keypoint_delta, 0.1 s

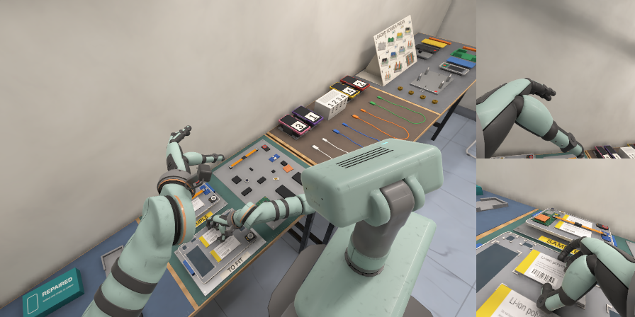R -160 917 463, -41 85 -35, -65 0 76, 30, tips 13 11 91, 14 69 92, 5 38 54. L -102 379 399, 54 37 75, 73 24 -64, 81, tips 13 10 103, 18 -89 104, 3 -89 105. Base. Camera 942, -5 73 68, 100 7 0

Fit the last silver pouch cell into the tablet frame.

R500497501502500496497500503t500497502i500504503m500500500 L500500500500500500500500500 B500500500
